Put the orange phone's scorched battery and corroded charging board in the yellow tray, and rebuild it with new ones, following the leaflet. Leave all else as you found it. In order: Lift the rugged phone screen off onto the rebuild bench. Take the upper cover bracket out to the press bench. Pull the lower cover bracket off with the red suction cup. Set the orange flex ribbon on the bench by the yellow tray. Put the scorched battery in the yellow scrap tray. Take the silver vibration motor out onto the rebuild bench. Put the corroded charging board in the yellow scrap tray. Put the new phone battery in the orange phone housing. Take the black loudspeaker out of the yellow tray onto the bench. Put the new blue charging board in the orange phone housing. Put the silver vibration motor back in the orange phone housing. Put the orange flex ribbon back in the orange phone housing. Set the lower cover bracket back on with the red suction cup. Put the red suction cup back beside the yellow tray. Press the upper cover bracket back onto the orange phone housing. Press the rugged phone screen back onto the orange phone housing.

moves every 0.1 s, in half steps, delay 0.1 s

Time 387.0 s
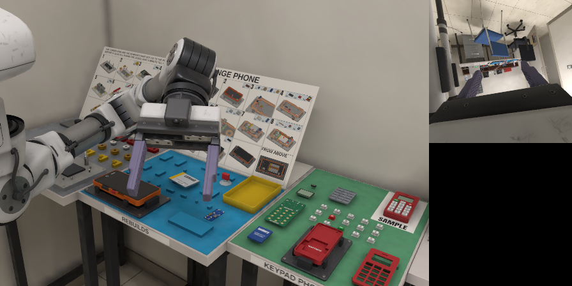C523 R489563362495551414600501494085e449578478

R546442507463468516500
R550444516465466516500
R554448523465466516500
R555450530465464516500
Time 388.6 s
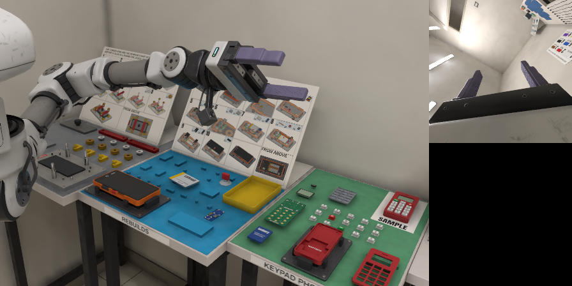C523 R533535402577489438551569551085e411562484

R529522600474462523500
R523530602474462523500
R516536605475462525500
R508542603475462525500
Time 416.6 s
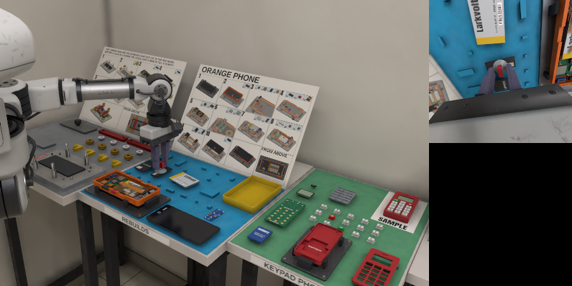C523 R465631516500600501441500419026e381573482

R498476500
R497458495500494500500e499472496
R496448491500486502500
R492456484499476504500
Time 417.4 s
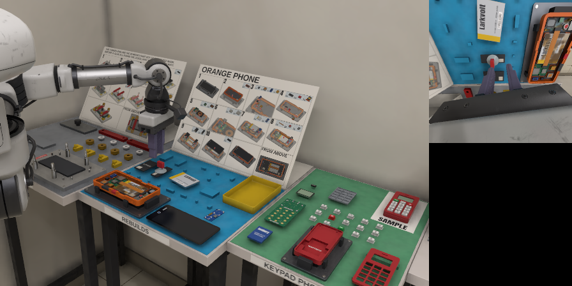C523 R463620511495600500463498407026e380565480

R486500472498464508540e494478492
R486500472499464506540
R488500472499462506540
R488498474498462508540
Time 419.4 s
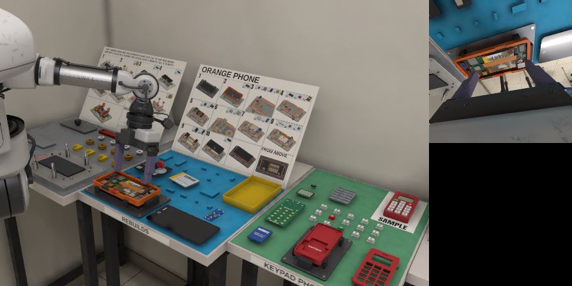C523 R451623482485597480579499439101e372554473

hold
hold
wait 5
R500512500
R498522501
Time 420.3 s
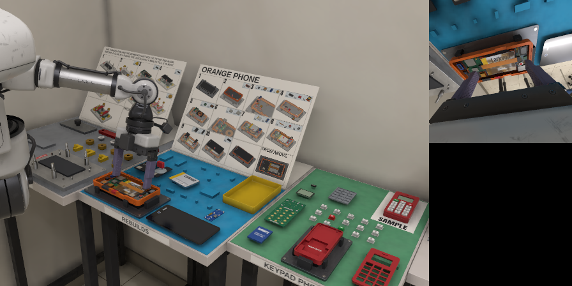C523 R450625482485597480580500441101e372554473

R498522501
R500514500
R500508498
R500504500
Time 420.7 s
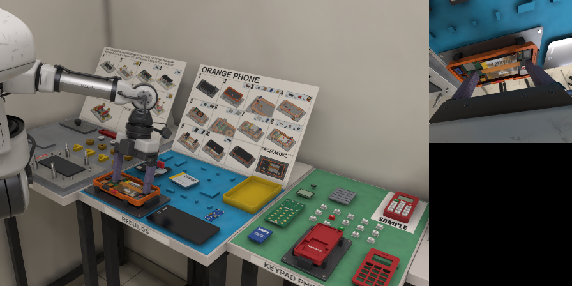C523 R450629482485597479580500441101e372556474

hold
R500500500500500500483
hold
hold
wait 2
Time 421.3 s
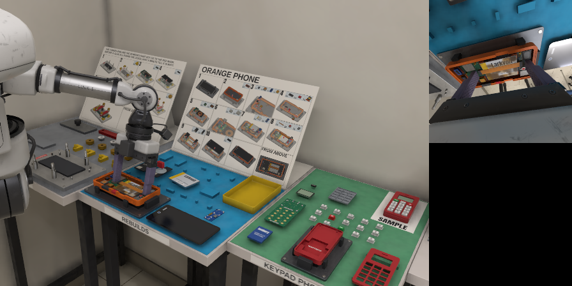C523 R450630482485597480580500440101e372556474

hold
hold
hold
R500492500
R500480500
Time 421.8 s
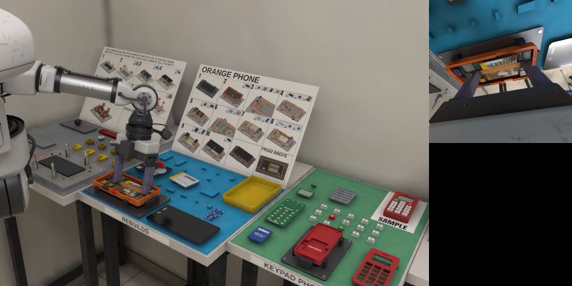C523 R450630482485597479580500440094e372556474

R506466499
R516458500e515478499
R548464499e544480513
R582476499e574488526
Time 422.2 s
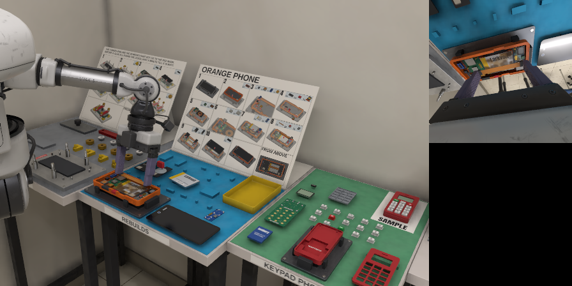C523 R452622482485597480580500441094e373554473

R605490499e599498534
R614498497e605506534
R616500497e606510528
R614502497e608512520
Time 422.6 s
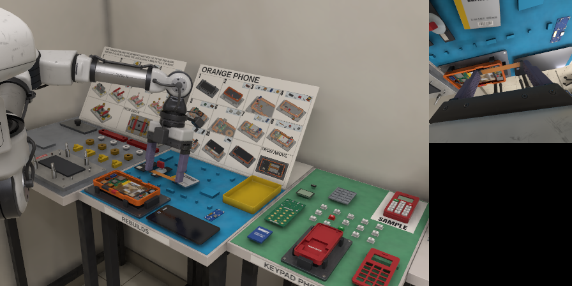C523 R474620482484597479580500441094e392553480

R612504498e606516513
R601512498e597518507
R572536501e568526506
R537560501e535536508
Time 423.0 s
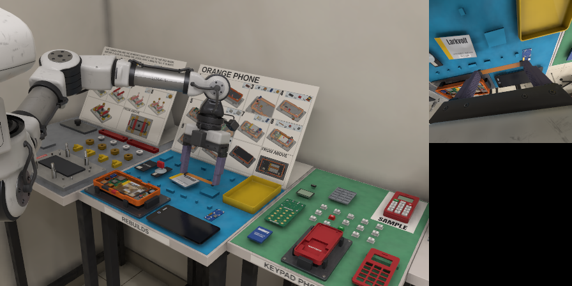C523 R496622481484597479580501440094e414556483

R512566501e512536509
R502556500e502528507
R500538500e501518504
R500524500e501510502
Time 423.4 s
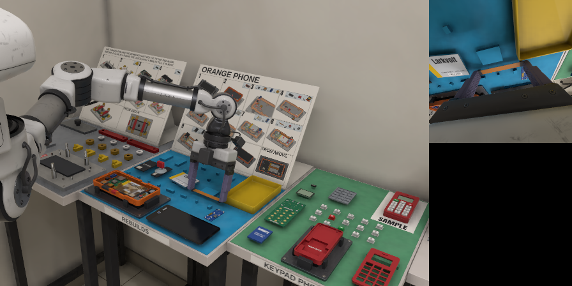C523 R499634481484597480580500440094e419562484

hold
R500502500
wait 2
R500502500500500500510
R500502500500500500507
hold
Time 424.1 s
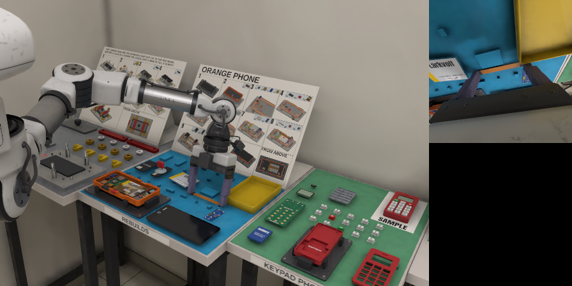C523 R499636481485597480580500440094e419564484

hold
hold
hold
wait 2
R500490500
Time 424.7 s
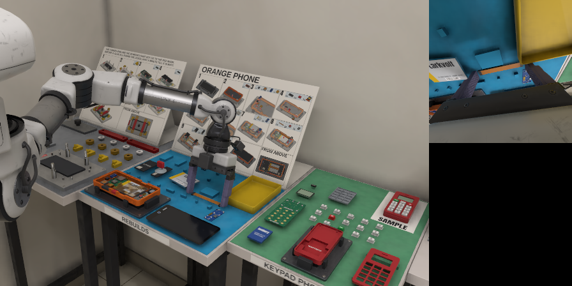C523 R499636481485597480580500440101e419564484

R500478500
R500458500
R498444500
R485438501e483466492
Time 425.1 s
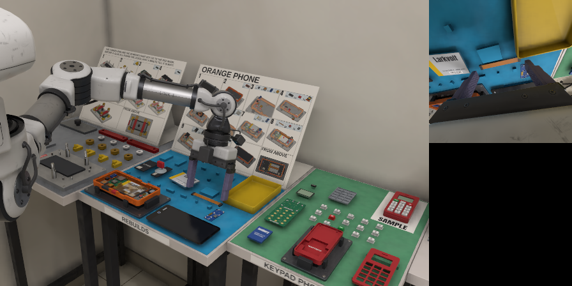C523 R499630481485597480580500441101e419562484

R467444502500500500476e467460490
R436464501
R409486501
R395498501
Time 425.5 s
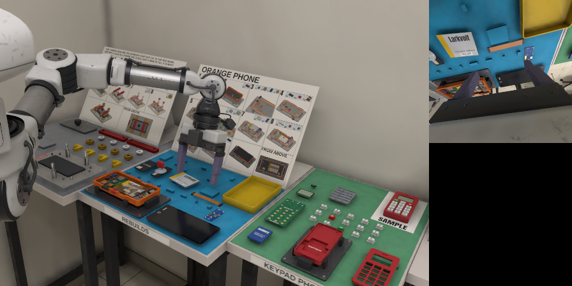C523 R490621481485597480580500441091e411555482

R393500501e397490483
R393500501
R393502501e400520480
R397504502e402530478
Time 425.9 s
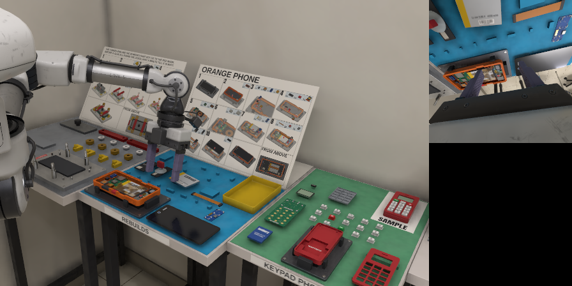C523 R467621482485597480580500441077e390553479

R406508504e416520473
R436520503e446510479
R467532500
R488526499
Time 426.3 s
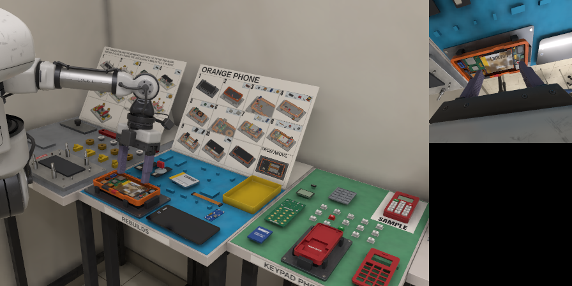C523 R451624482485597480580500441077e372557474

hold
hold
hold
hold
hold
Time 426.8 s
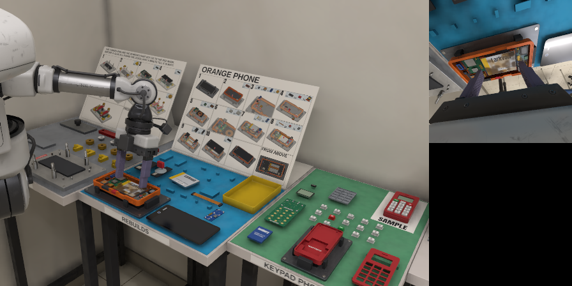C523 R450626482485597479580500441077e371559474

hold
R500514500
R500526502
R500524500
R502514500
hold
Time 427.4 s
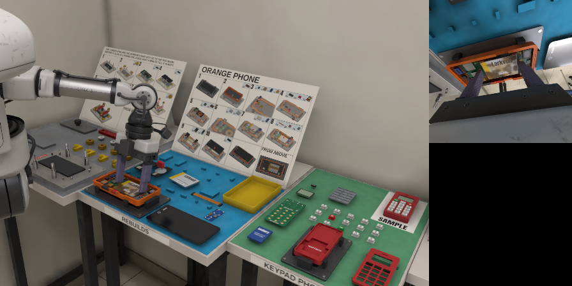C523 R450630482485597479580500441077e371561475

R500504500
hold
R500502500498500500483
hold
hold
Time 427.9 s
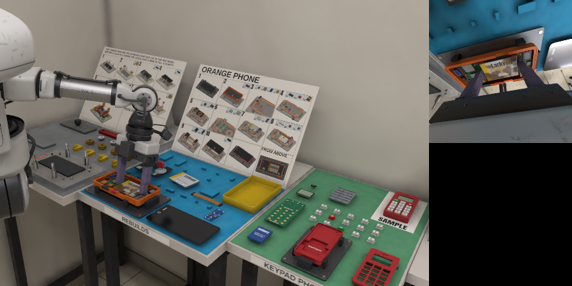C523 R450630482485597479580500440077e371561475

R500502498500500500500
hold
R500502500
hold
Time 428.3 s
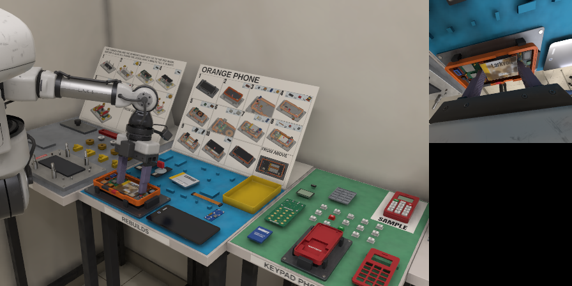C523 R450630482484597479580500440071e372561475

hold
R500492500
R502480500
R508460500500504500500
R516448500500512500500e518472500
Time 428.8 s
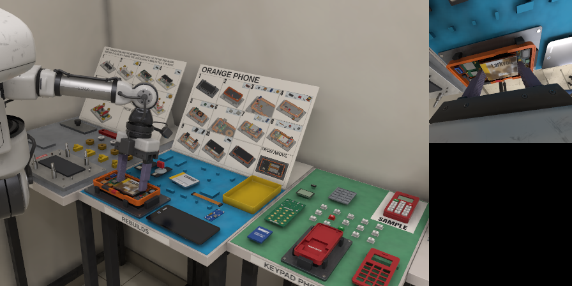C523 R450627482485597479580500440071e371561475

R535458500500524500500e540478512
R553478503500532500500e558492522
R561494502500538500500e568502527
R561498502500538500500
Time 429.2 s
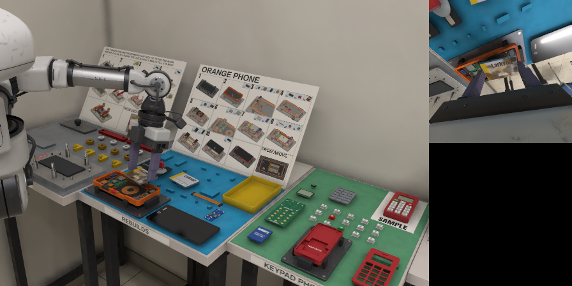C523 R459620482481597482568500427071e379557477

R562498500500538500500
R563500503500538500500
R563502503500540498500
R563500503500540498500e568500510
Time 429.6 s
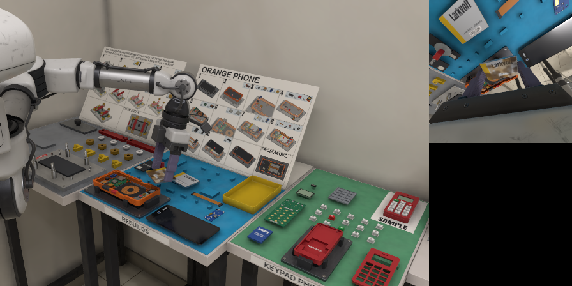C523 R472620483476596488545500411071e393559482

R563498503502538499500
R563498503502538500500
R563502503500538500500
R565502503500538498500
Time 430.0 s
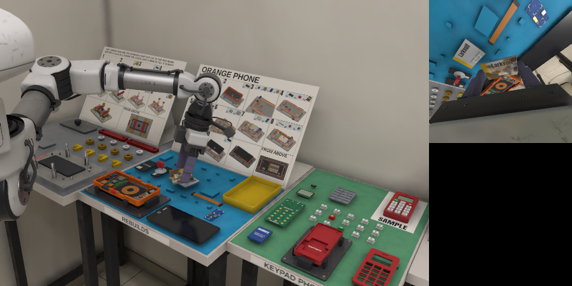C523 R485620483474596495519500402071e408559484

R565500503500538498500
R563498503500540498500e563500495
R563500503500540500500
R564500501502538499500
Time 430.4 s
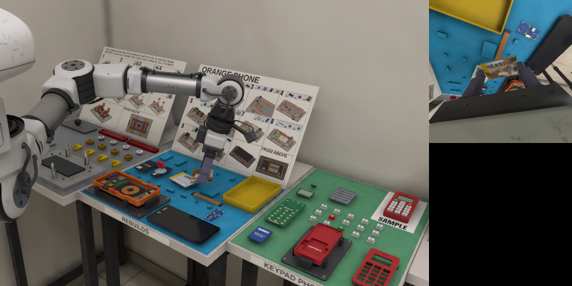C523 R498620484474597502490500400071e421561484

R565500501502538499500
R565500503500538498500
R565500503500538500500
R565502503500538500500e554500482
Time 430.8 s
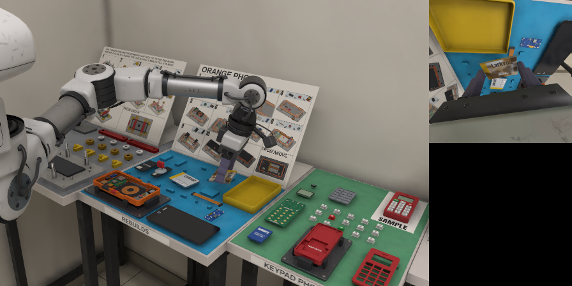C523 R512620485476597509464500407071e434563481

R562512500500538498500
R555526503500532498500
R534538502500520498500
R516540502
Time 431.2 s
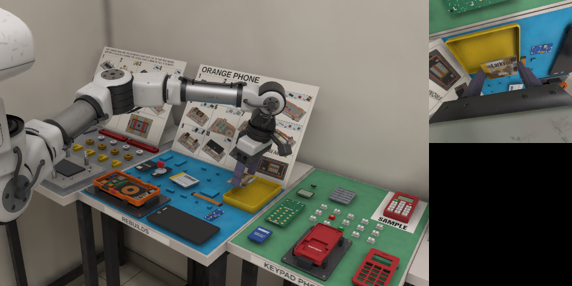C523 R524624485478597515442499418071e445564478

R502526499
R500510498500502500500
hold
R500500500500500500500
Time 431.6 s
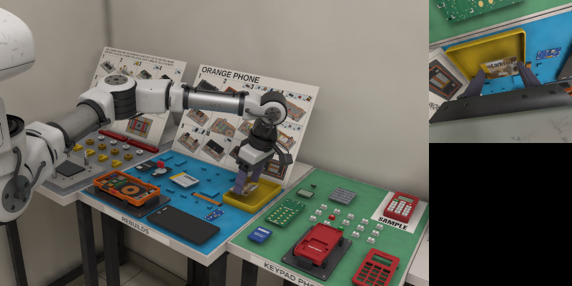C523 R525628485479597515440500420071e446568478

R500502500
R500514502
R500526502
R500528502e502506500
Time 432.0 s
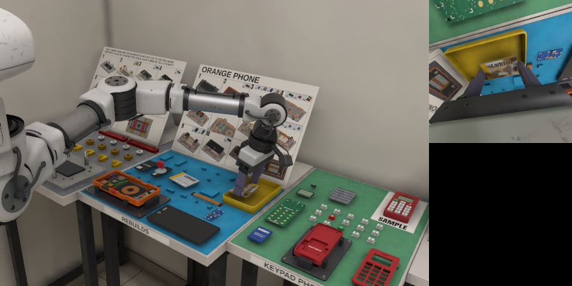C523 R525630485479597515440500420071e446568478

R501522502
R500516500
R500512500
R500508500
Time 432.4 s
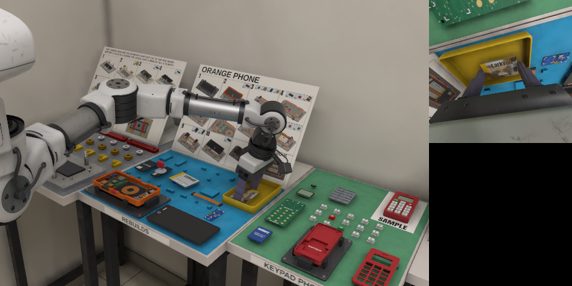C523 R525635485479597516440500420071e447570478

hold
hold
R500504500500500500510
R500504500500500500507
hold
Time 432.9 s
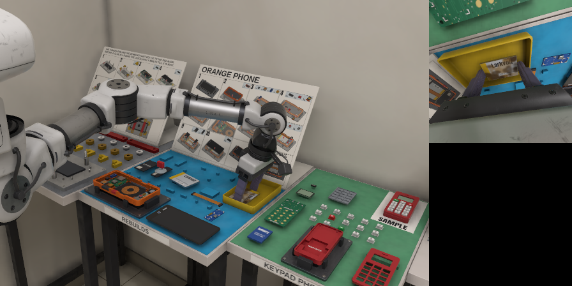C523 R525635485479596516440500420071e447570478

hold
hold
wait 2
R500488500
R500474500
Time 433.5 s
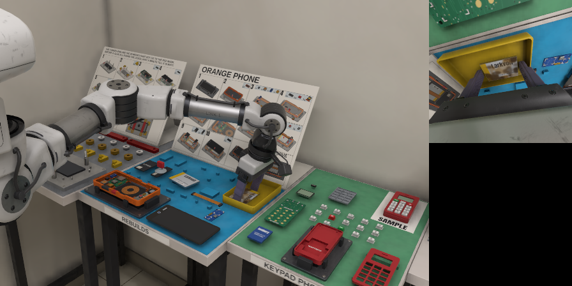C523 R525635485479597516440500420078e447571478

R500452500
R494438499
R468442494499500498500
R439456489495500497460e434470519
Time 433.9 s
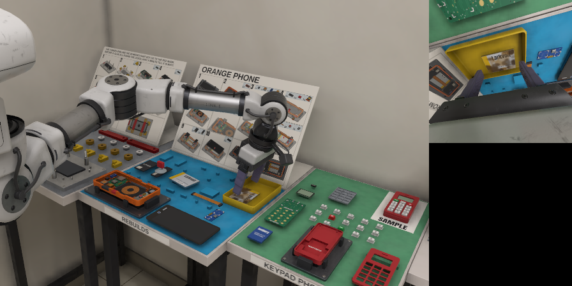C523 R524627485479597516440500420078e446567478

R411476487493500496460e408476525
R395492483491500496460e391488525
R387502481491500496460e379500522
R385502481491498496460e375504515
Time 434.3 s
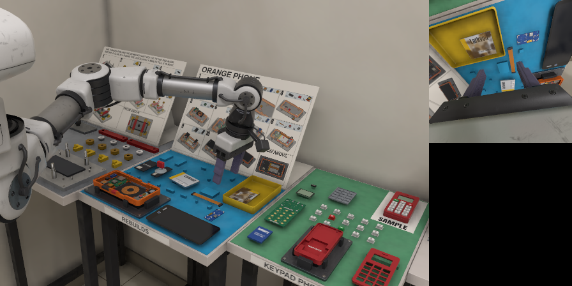C523 R508621483483598512440499420061e428562483

R384502478489498495468e373506506
R384502478489500495500e377508497
R386502479489500495500e375510488
R386502479489498495500e375516480
